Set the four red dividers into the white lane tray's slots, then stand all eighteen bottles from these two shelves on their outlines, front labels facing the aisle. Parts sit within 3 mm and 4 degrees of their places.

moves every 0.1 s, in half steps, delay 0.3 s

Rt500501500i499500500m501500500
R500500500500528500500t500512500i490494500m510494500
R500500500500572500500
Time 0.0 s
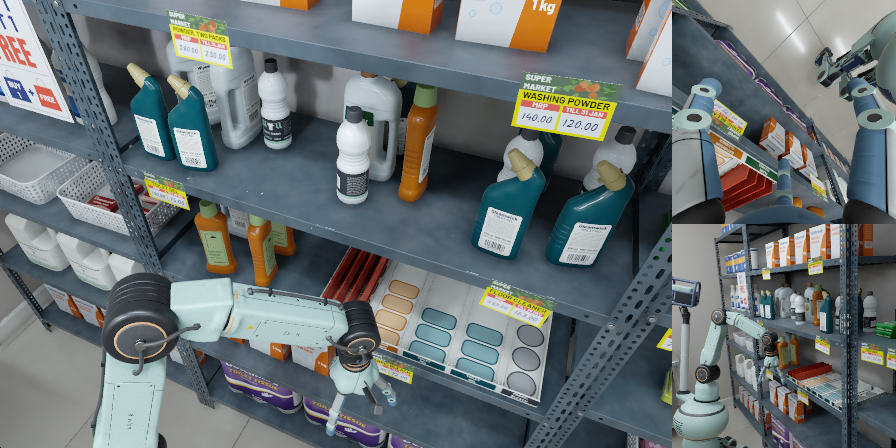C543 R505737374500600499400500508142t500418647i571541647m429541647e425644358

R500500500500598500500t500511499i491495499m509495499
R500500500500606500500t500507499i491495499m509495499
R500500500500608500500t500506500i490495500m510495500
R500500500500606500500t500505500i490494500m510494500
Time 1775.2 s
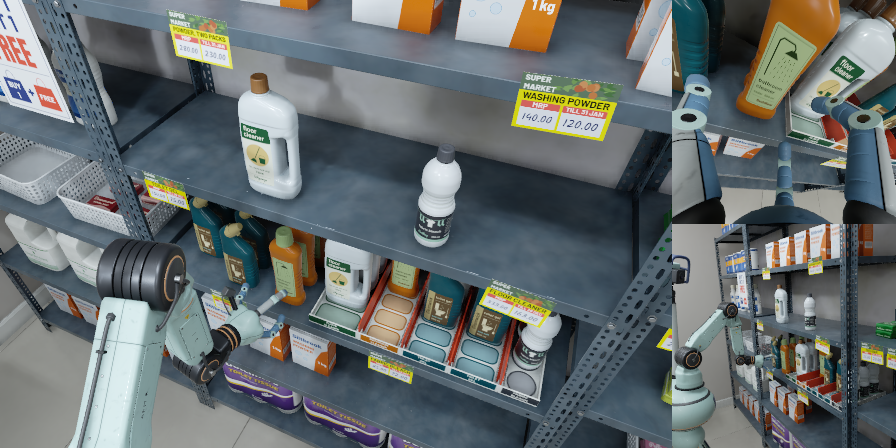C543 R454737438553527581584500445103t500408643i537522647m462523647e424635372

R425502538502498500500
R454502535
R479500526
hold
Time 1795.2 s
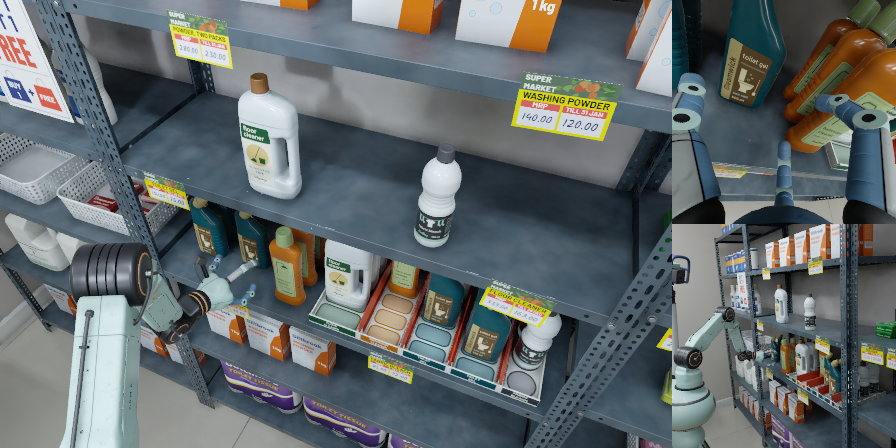C543 R436738463555525580583500444107t500405640i541524646m463522647e408643378

hold
Rt500503502i492495500m509494500
Rt500489493i489494502m512493501
Rt500482487i489494502m512493501
Rt500481485i488493501m512493500
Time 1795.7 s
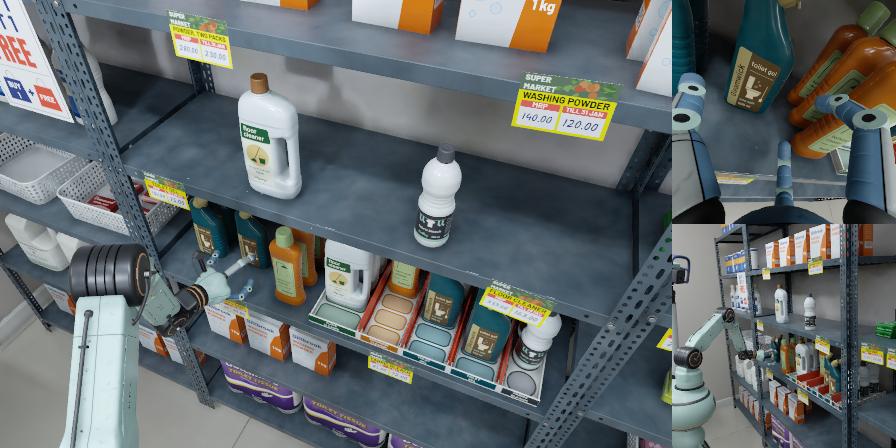C543 R435738466555525580583500444107t500405640i541524646m463522647e407644379

Ri487492499m509495499
Rt500496496i489493499
Ri493496499
hold
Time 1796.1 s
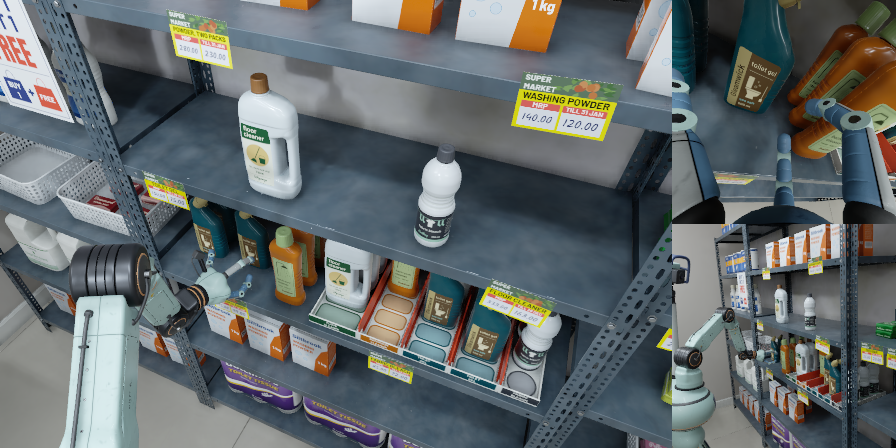C543 R435738466555525580583500444099t500390630i529517648m475514648e407644379

hold
R510498517t500499499
R518498534500500502500
R525498547
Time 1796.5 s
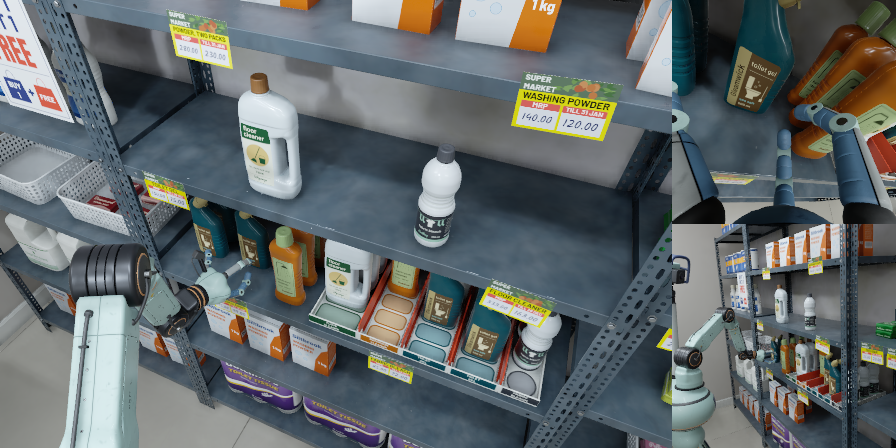C543 R435738466555525580583500444089t500386626i519511647m481511647e407644379

R529498551
R529498551502498500500
R529498547
R526500541
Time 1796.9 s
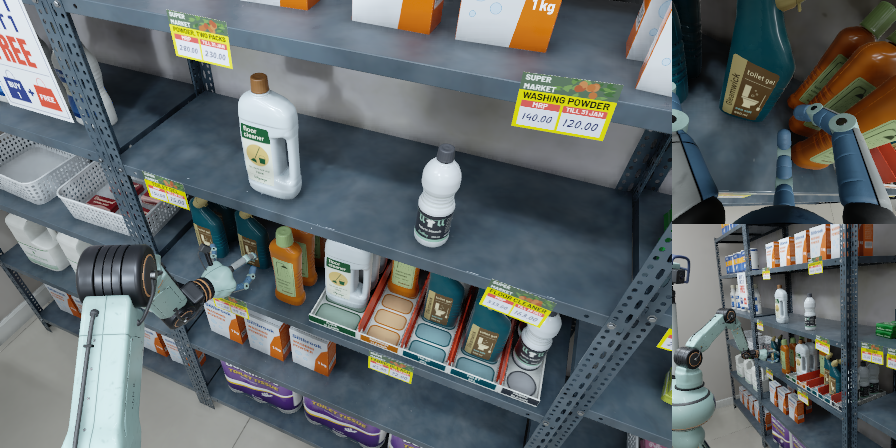C543 R438737473555526580582500443090t500385625i519511647m481511647e409646380

R526500537
R523498533
R517500526
R510500515
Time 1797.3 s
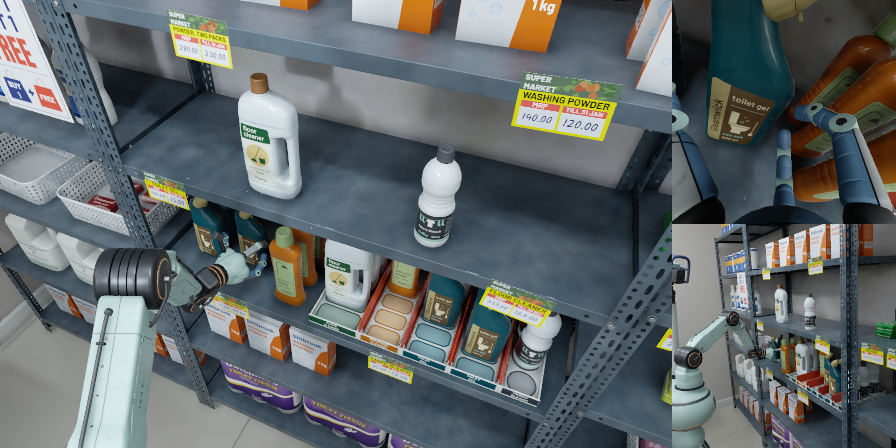C543 R445737483554525580583501444090t500385625i519511647m481511647e413651383

hold
hold
hold
Rt500515513
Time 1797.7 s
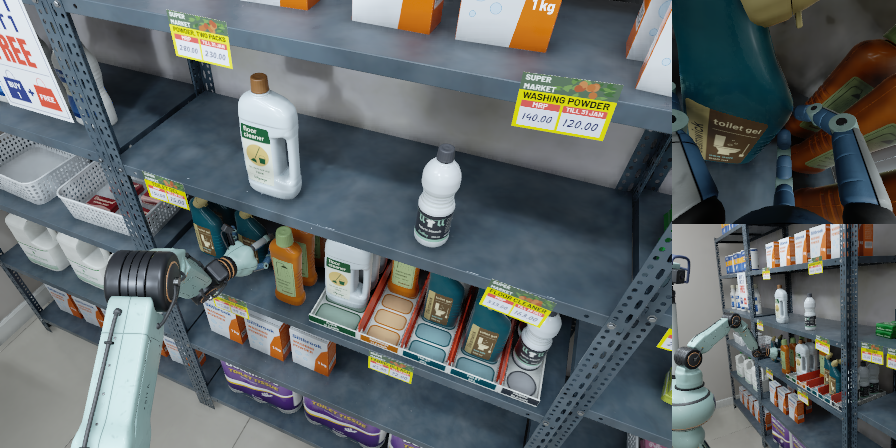C543 R449737489554525580583501444090t500385625i519511647m481511647e416654384

Rt500530521
Rt500527517
Rt500529514
Rt500528509i499498499m501498499
